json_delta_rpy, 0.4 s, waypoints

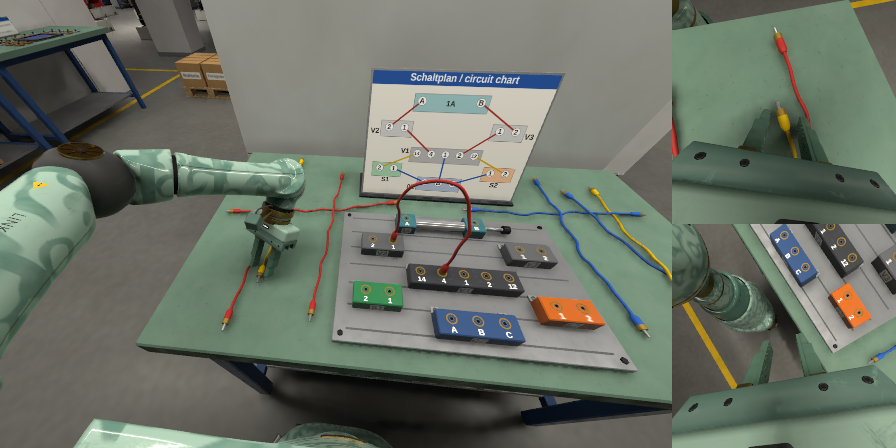R 214 -419 180, 15 41 -90, 94 -34 1, 34. L 430 212 19, -50 28 -82, 50 87 -1, 38. Base. Head 6 47. Camera 143 8 498, 67 7 -74, 11 -99 0

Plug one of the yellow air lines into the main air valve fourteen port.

{"right": {"position": {"x": -0.3, "y": 0.0, "z": 0.1}}, "left": {"position": {"x": -0.6, "y": 0.7, "z": -4.1}, "rotation": {"roll": 0.4, "pitch": 0.7, "yaw": 0.2}}, "base": {"forward": -0.1, "left": 0.1, "turn_left": 0.1}}
